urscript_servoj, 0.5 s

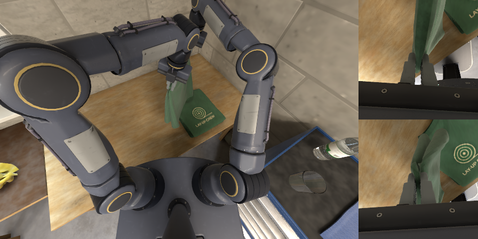R joints -8 54 27 38 -31 91 -134, 635 -68 1171, 8 20 -98, -36 -91 -22, 7. L joints -46 31 -7 84 -24 83 24, 425 16 1171, 8 20 -98, -36 -91 -22, 8. Torso joints 588. Base. Head -2 61. Camera 39 -3 1583, 48 -2 -88, -4 -100 0
servoj([-0.1461, 0.9438, 0.4760, 0.6565, -0.5447, 1.5842, -2.3469]) # right
rq_move(240) # right
servoj([-0.8025, 0.5472, -0.1206, 1.4625, -0.4158, 1.4497, 0.4142]) # left
rq_move(237) # left
set_torso([0.588])
set_base([0.000, 0.000, 0.0000])
set_head([-0.0423, 1.0636])

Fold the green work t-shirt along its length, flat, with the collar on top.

servoj([-0.0986, 0.9875, 0.4681, 0.5441, -0.5147, 1.5252, -2.2746]) # right
rq_move(243) # right
servoj([-0.7484, 0.6375, -0.1214, 1.3389, -0.5265, 1.4354, 0.1958]) # left
rq_move(241) # left
set_base([0.000, 0.000, -0.0004])
set_head([-0.0440, 1.0632])
